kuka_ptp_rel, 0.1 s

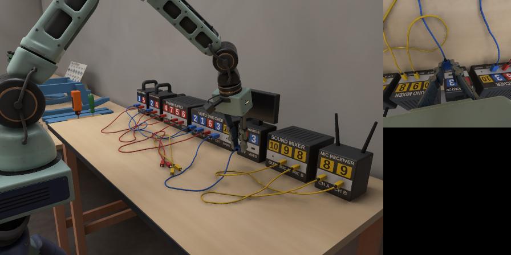R joints 5 32 -17 101 33 35 -55, 589 -140 86, 32 7 -95, -19 98 0, 20. Torso joints 317. Base. Camera -70 -751 415, 59 75 -30, 79 -61 0

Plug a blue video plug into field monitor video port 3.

PTP_REL {A1 -2.55, A2 1.61, A3 -1.65, A4 -1.42, A5 -0.47, A6 -0.47, A7 5.20}
GRIP(0.0)
